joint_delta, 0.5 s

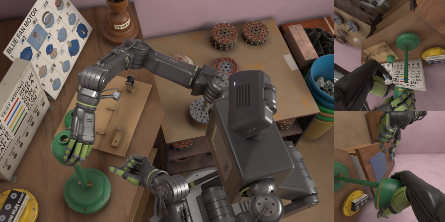R joints 98 38 -61 91 97 -68 -57, 558 -84 364, 69 11 -71, -15 99 1, 91, tips 15 -8 124, 21 98 125, 4 98 125, -12 96 122, -28 92 108. L joints 79 30 -43 126 72 -83 -107, 446 4 345, 85 -52 -5, 32 43 85, 3, tips 15 -34 124, 16 -60 126, 6 -44 74, -10 -40 66, -21 -39 60. Torso joints 328. Base. Camera 431 459 1433, -15 -48 -86, -97 25 3

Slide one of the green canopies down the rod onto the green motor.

R490469506470515502455485t500518503i500488501m500495500r500498500l501501500 L500500500501500500500501t500500500i499500500m500500500l500500499 B500500500
